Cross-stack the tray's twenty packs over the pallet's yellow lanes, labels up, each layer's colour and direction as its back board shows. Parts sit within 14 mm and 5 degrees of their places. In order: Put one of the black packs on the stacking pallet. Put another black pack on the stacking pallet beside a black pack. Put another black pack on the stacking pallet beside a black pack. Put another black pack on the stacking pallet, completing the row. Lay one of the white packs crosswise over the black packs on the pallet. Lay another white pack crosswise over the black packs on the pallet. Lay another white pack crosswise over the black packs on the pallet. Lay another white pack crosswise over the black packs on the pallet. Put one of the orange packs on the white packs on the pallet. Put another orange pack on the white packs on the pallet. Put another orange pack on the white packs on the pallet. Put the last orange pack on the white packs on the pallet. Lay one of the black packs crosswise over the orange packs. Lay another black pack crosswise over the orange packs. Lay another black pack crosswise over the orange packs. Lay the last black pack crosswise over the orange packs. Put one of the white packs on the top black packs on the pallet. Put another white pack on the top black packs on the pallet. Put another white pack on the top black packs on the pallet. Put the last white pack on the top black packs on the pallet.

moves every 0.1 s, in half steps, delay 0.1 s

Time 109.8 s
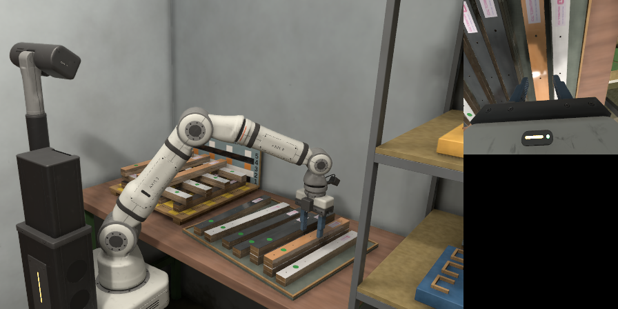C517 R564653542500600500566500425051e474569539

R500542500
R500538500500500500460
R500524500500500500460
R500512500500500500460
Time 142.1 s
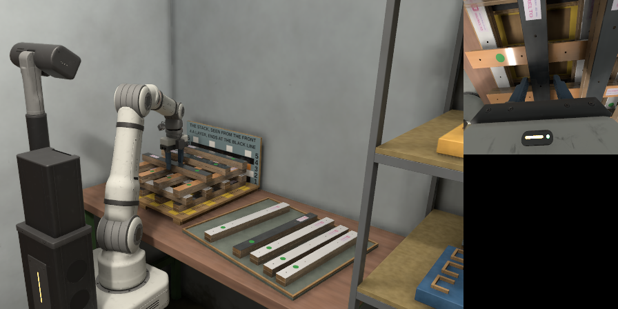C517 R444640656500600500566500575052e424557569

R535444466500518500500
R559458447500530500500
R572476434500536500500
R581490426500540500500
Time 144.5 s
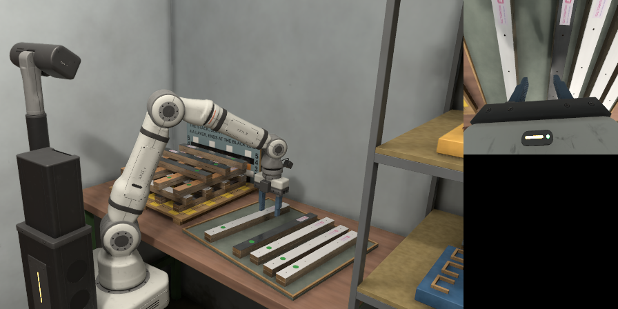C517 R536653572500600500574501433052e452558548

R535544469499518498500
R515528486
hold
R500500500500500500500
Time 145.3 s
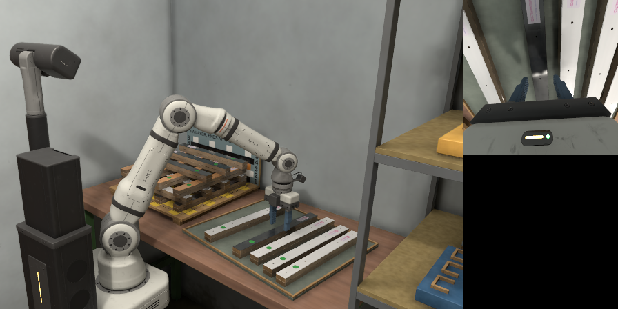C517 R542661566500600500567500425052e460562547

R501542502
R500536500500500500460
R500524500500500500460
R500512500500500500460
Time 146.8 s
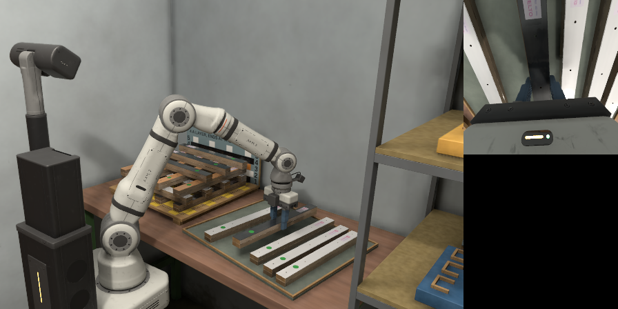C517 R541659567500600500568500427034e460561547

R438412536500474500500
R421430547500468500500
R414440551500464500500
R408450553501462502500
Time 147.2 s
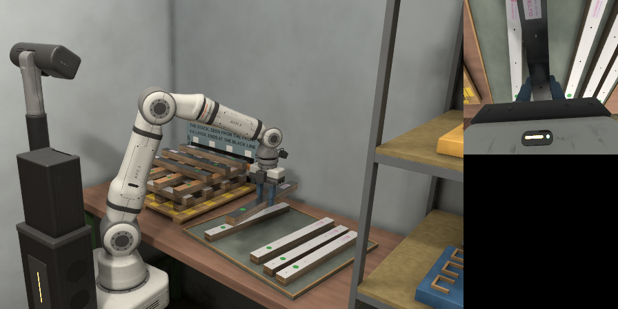C517 R528642575500600500581500441034e446556546

R406456554501460502500
R406464554501460502500
R405468555500460500500
R405472555500460500500
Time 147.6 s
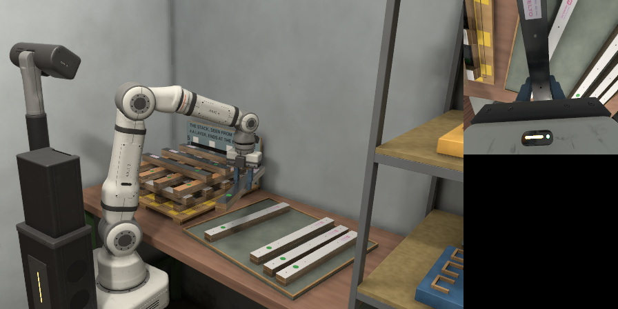C517 R509634586500600500594500465034e431552544

R403476556501460502500
R406480557501460502500
R406484557501460502500
R406486557501460502500
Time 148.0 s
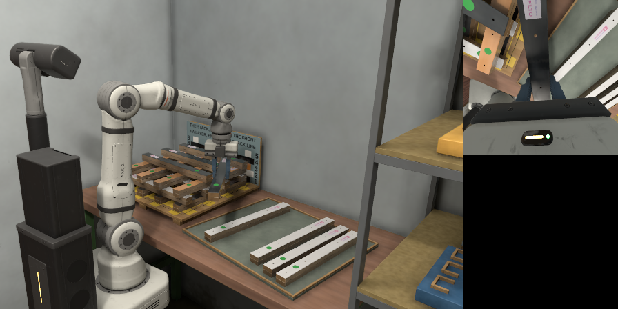C517 R492629596500600500599500489034e421551539

R405488555501460502500
R406492557500460500500
R404494558500460500500
R404498558501460502500
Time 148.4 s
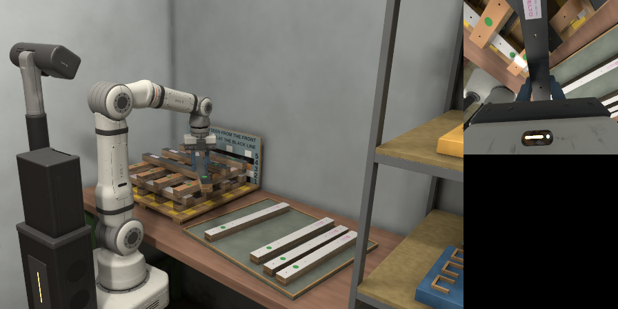C517 R471627609501600500598499521034e416551536

R406500557501460502500
R406506557501460502500
R404508558501460502500
R404514558501460502500
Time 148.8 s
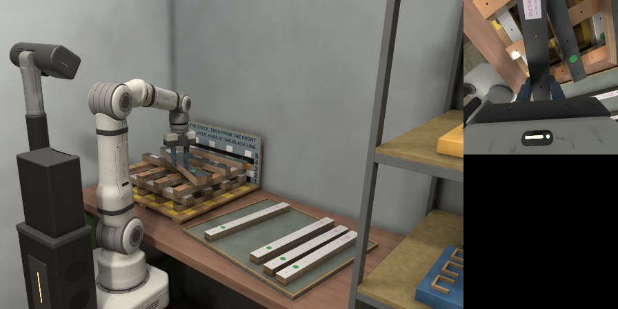C517 R454627619501600500590500544034e416551535

R406520557501460502500
R412532555500462500500
R420542550500466500500
R444546535501476502500
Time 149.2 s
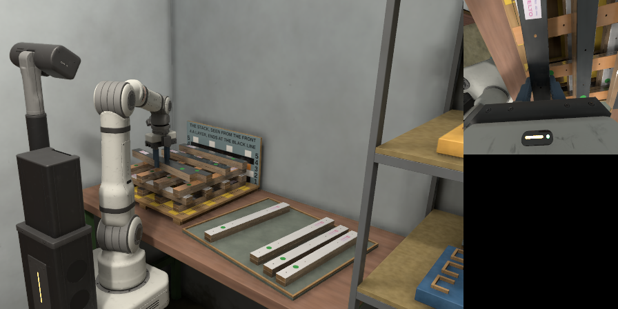C517 R433632631501600500572500570034e418551541

R468542520501486502500
R486526508
R495510503
hold
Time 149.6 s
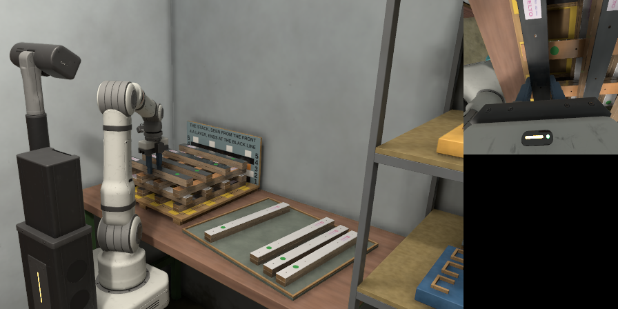C517 R427639635500600500565500576034e418552547

hold
R499510503
R498518504
R498518504
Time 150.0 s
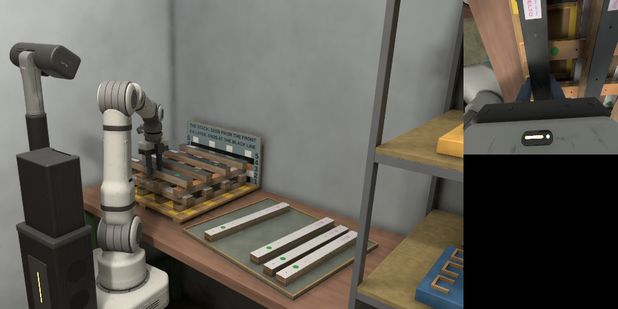C517 R427641635500600500565500576034e418552547

R498512501500500500518
hold
hold
hold
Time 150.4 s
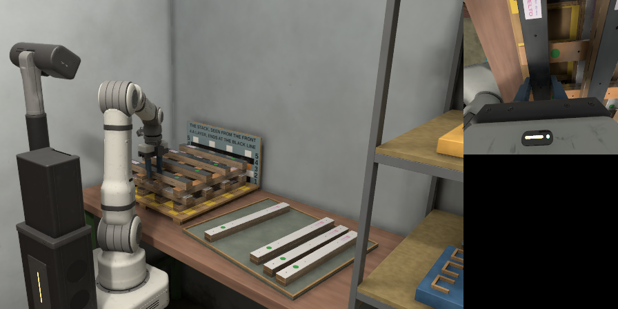C517 R426643636500600500565500576044e418552549

hold
hold
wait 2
R500476500
R502454499500502500500
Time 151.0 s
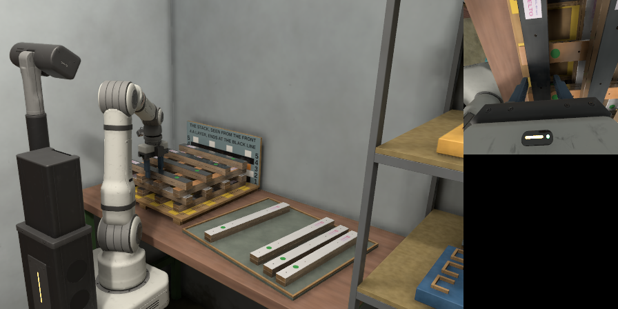C517 R426643636500600500565500576052e418552549

R515446493500508500500
R531456485500516500500
R552468474500526500500
R566478466500534500500
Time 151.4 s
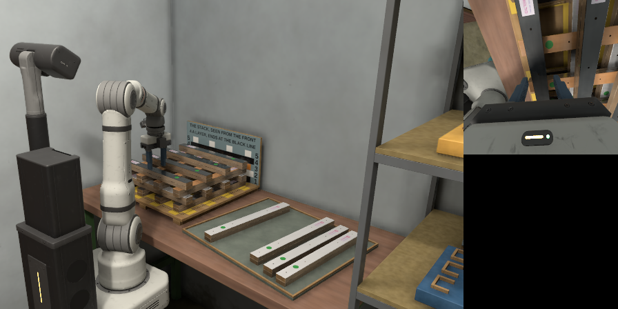C517 R430633634500600500571500571052e418551545

R572488464500540500500
R575492465500540500500
R574496463499540498500
R574500463499538498500
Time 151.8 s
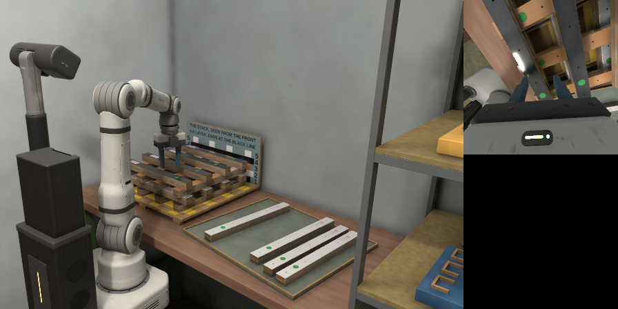C517 R445630627499600501587500549052e418551540

R572502464499538498500
R574504463500538500500
R574506463500540500500
R575506465499540498500
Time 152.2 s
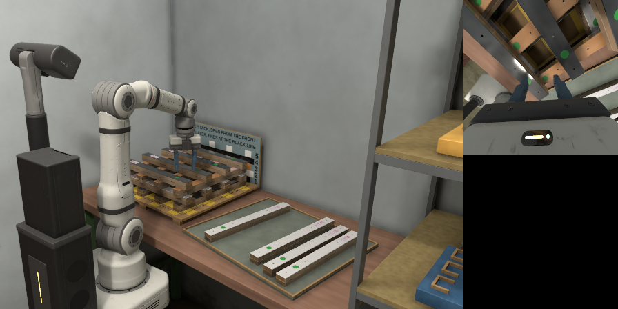C517 R460631619499600501597500523052e418551538

R573508466499538498500
R573510466499538498500
R574514463500538500500
R574514463499540498500
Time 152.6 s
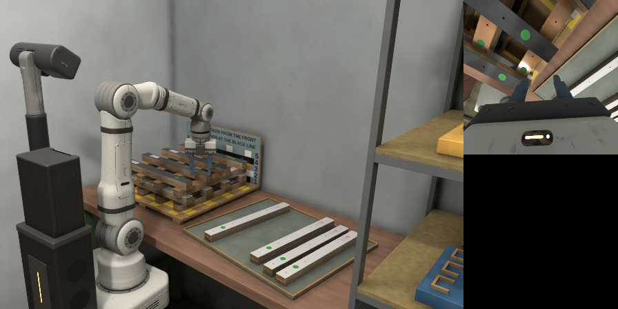C517 R475633612500600500600500496052e419551540

R574516463499540498500
R572518464499538498500
R573522466500538500500
R575524465500540500500
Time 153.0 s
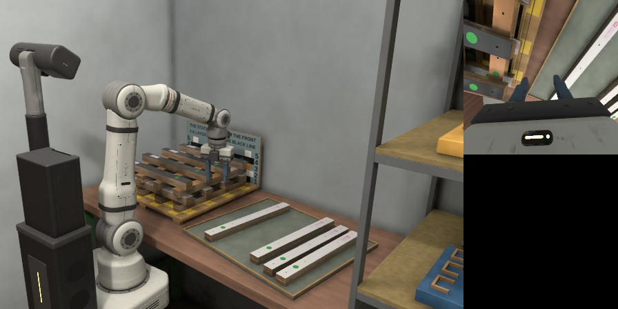C517 R488636605500600500596500472052e424551543

R574528463499540498500
R574532463499538498500
R573540466499538498500
R573548466500538500500
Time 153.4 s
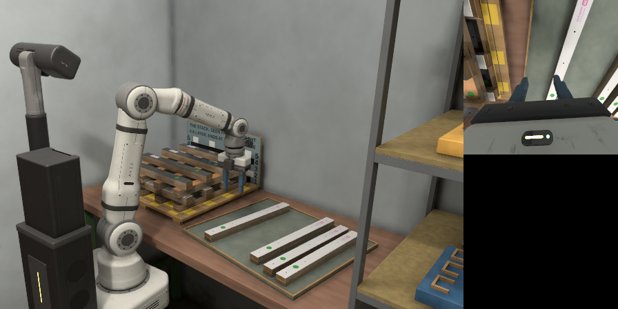C517 R505643597500600500583500444052e431553547

R567560468500536500500
R557568471500530500500
R538566481499520498500
R520554490499510498500
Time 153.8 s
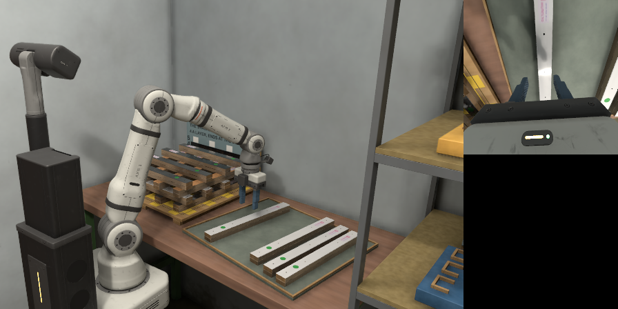C517 R517653591499600500569501427052e443556551

R505530497499504498500
hold
hold
hold
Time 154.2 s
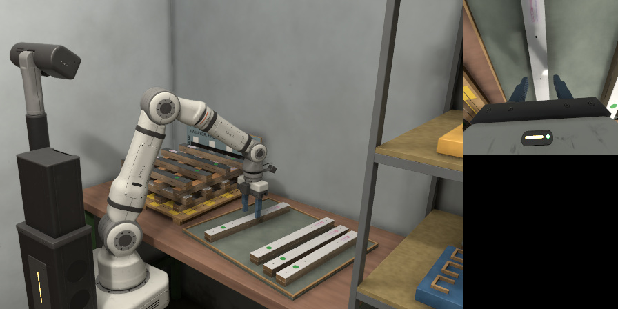C517 R520661590500600500565500424052e447557552

R500518500
R500534500
R500542500
R500536500500500500460
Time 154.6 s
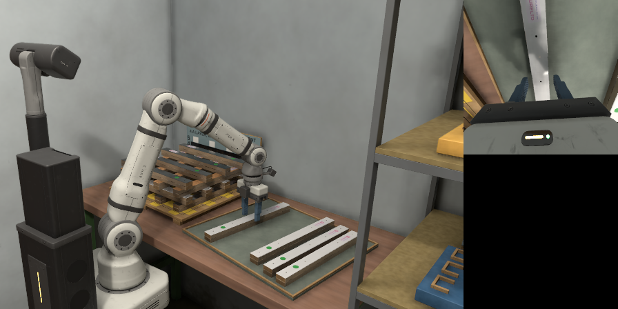C517 R519664590500600500565500424052e448558553

R500524500500500500460
R500512500500500500460
R500504500500500500460
R499500498500500500460
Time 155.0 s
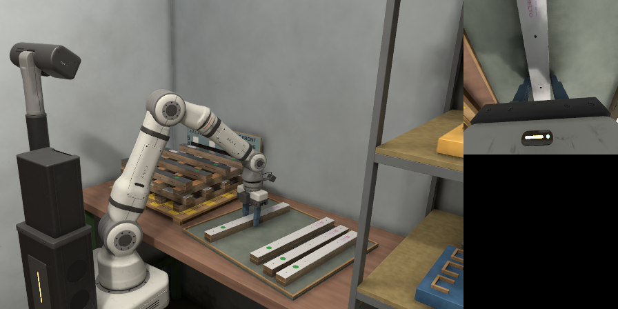C517 R519669590500600500565500424042e451559554

R500500500500500500465
hold
R500500500
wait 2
R500476500
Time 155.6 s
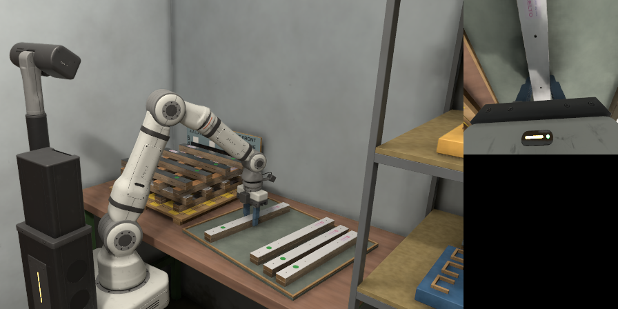C517 R519669590500600500565500424034e451559554

R498448501
R494416506
R487400513
R471398530500498500500
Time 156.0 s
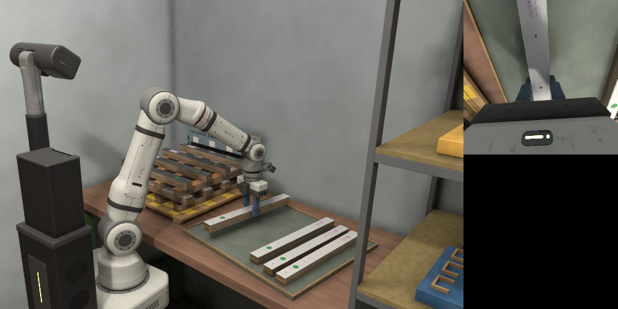C517 R519658591500600500565500424034e447557552

R455406545
R443420559500498500500
R435432566500498500500
R431444574501496502500
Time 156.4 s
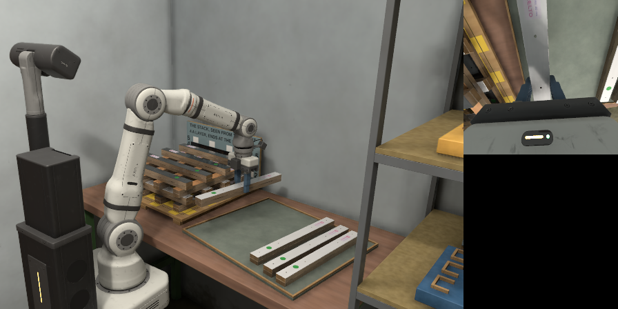C517 R511642598500600499566499425034e437554550

R426454577501496502500
R423462581500496500500
R422468582502496499500
R423472584
